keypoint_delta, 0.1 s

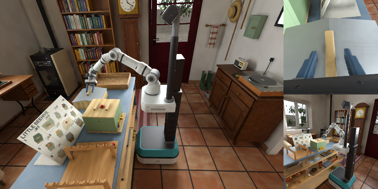R -555 690 1138, -3 58 -82, -100 0 4, 50. Base. Camera 1647, -2 55 84, 100 4 0

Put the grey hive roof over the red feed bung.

R500499500460501502540501498
